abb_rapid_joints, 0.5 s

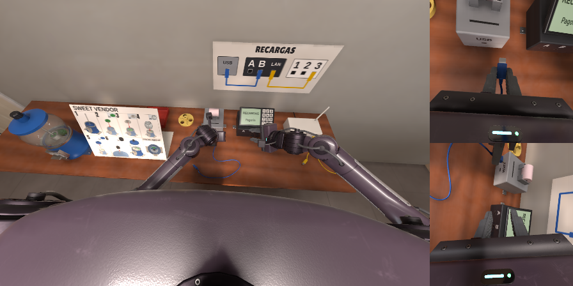R joints 2 56 -26 118 -36 -23 -16, 478 -151 205, 55 48 -69, 70 19 69, 34. L joints 6 12 -36 99 -9 -66 48, 504 13 126, 49 -19 -85, -7 -98 18, 16. Torso joints 836. Base. Camera 119 2 768, 48 3 -88, 6 -100 0
T_ROB_R: MoveAbsJ [2.5,56.1,-25.7,118.5,-36.5,-23.4,-15.5], vmax, fine, tool0;
T_ROB_R: g_MoveTo 33.7;
T_ROB_L: MoveAbsJ [6.2,12.3,-36.4,99.3,-8.7,-65.8,47.6], vmax, fine, tool0;
T_ROB_L: g_MoveTo 15.7;
Set_torso [835.9];
Set_base [0.0,0.0,0.0];

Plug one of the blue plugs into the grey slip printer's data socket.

T_ROB_R: MoveAbsJ [-0.4,50.0,-26.4,113.0,-32.5,-28.9,-6.2], vmax, fine, tool0;
T_ROB_L: MoveAbsJ [16.7,7.7,-39.6,76.2,-6.2,-66.9,45.7], vmax, fine, tool0;
T_ROB_L: g_MoveTo 0.0;
Set_base [0.1,0.1,0.0];
